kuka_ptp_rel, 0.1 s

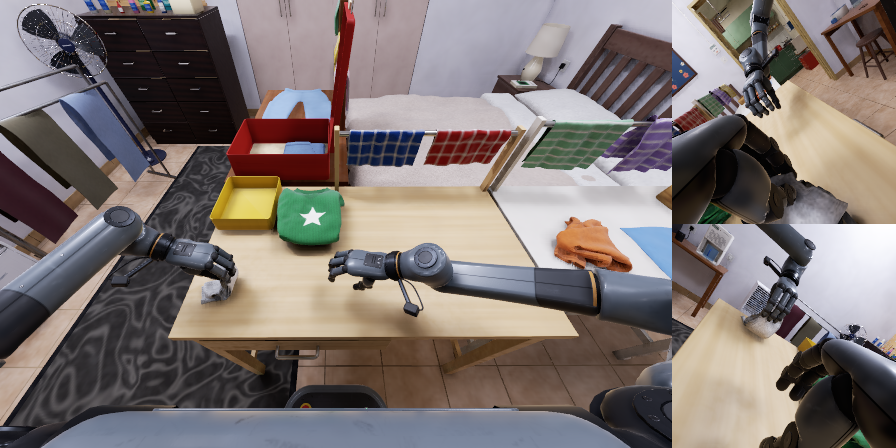R joints 41 71 -81 118 -49 8 103, 396 -25 851, 10 35 -93, 29 88 37, 49, tips 16 14 123, 27 80 125, 6 80 125, -16 80 121. L joints -5 67 -4 108 120 -77 -83, 405 294 855, 0 -32 -95, 3 95 -32, 1, tips 16 -43 121, 25 -60 125, 6 -61 126, -13 -53 121. Torso joints 650. Base. Head 0 50. Camera 127 0 1400, 64 0 -77, 0 -100 0

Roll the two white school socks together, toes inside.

R: PTP_REL {A1 -0.14, A2 0.06, A3 0.10, A4 0.05, A5 0.02, A6 0.02, A7 -0.09}
R: GRIP(49.7)
L: PTP_REL {A1 -0.08, A2 -0.07, A3 0.15, A4 -0.17, A5 0.37, A6 -0.23, A7 -0.21}
L: GRIP(0.0)
